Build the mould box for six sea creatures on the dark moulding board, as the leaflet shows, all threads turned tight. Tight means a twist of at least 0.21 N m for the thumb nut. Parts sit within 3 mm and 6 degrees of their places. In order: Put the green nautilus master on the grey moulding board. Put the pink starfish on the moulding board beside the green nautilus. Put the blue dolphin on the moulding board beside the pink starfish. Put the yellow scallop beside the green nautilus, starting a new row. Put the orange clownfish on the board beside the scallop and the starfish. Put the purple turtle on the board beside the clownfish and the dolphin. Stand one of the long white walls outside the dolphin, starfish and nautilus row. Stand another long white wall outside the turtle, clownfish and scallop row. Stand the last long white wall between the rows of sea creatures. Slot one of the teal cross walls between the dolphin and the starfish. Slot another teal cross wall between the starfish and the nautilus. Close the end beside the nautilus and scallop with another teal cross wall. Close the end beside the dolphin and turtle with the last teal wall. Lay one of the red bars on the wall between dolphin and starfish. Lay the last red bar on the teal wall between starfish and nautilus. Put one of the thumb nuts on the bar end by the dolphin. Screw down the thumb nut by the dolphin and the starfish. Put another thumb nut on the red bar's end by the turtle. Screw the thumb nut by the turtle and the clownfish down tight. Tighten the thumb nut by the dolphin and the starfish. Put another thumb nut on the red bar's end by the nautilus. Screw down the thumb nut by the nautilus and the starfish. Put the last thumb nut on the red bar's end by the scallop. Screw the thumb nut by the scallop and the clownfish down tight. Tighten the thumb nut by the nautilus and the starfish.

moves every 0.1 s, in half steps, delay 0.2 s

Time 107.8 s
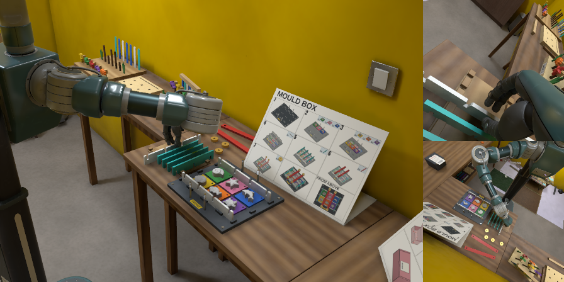C530 R467699584500600501436499577015t515532624i524562626m507561625r490540566l479539560e493624491

R497500501
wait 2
Rt500501500i499497500m499497500
Rt500503500i499494500m499495500
hold
Rt500503501i500494500m500495500
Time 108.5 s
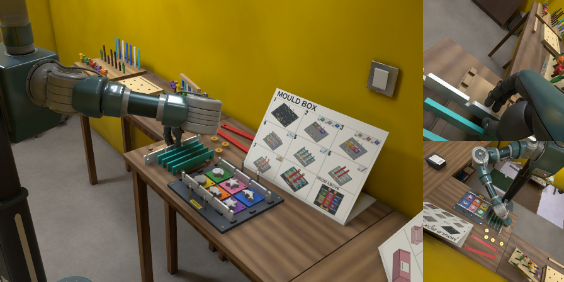C530 R467701584500600501437499577014t515532624i524562626m507561625r490540566l479539560e493625491

Rt500503501i500494500m500495500
Rt500504500i500494500m500495500
Rt500502499i500498499m500500499
Rt500508497i499497498m500498498r500500499l500500499
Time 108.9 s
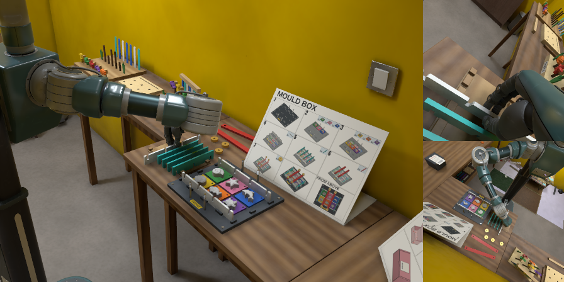C530 R467701584500600501437499577004t515535625i524555626m506555625r490540566l479539560e493625491

Rt501513495i499495497m500496497r500500497l501500497
Rt501516495i498493497m500494497
Rt501514495r500500497l501501497
Ri498492497r500500497l501501497
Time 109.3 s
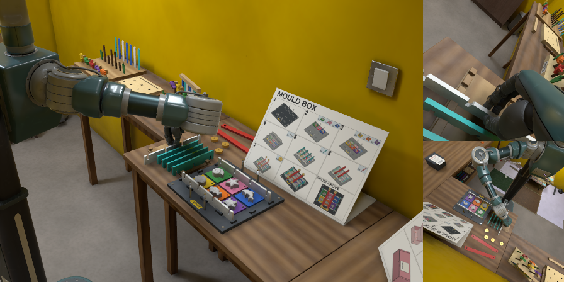C530 R467701584500600501437499577002t515537624i524554626m506554625r490540565l479539559e493625491

Rr500500497
Rr500500497l500500498
Rr500500497l500500498
hold
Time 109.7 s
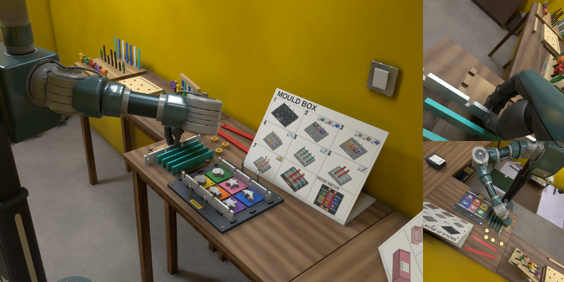C530 R467701584500600501437499577001t515538624i524554626m507554625r490540561l479540555e493625491

R497490498r500501497l500501498
R497474498
R498448499e504474491
R500422500
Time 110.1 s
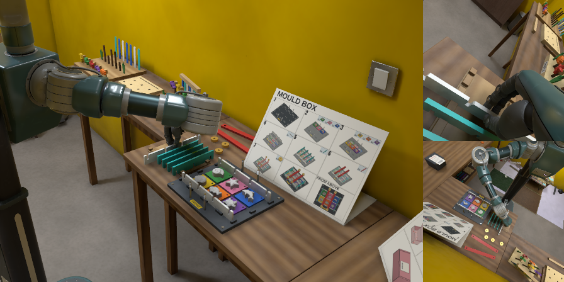C530 R467700584500600501437499577001t515538624i524554626m507554625r490540558l479540553e493624491

R513414482499514502500t502513496m499493497r499501499l500501499
R536426455498538503500
R560452425494558505500
R571478408492570504500
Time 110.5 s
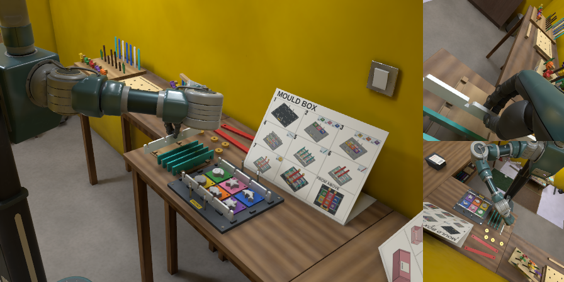C530 R468687583499600502439498579001t515538624i524553625m507554625r490541557l479541551e493618487

R575498403489576505500
R576504404489578505500
R579506404488578504500
R577506403486578503500
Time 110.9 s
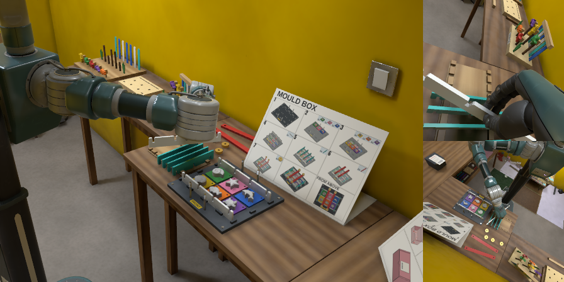C530 R482682566495600498479501598001t515537624i524553625m506554625r490542556l478542551e489614465

R577504403484578501500
R577504403486578500500
R577506403484578499500
R577510403484576499500
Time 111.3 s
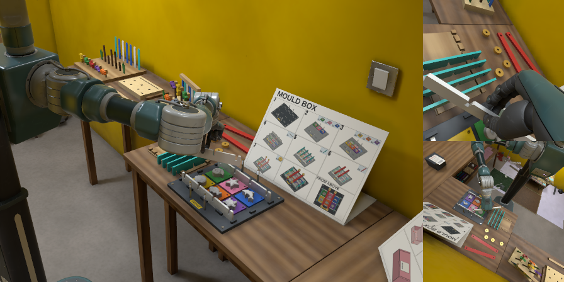C530 R497683546490599493532510594001t515537624i524553625m506554625r490542556l478542551e481612448

R563524420486562500500
R539544451488540499500
R514548480494518498500
R501534496
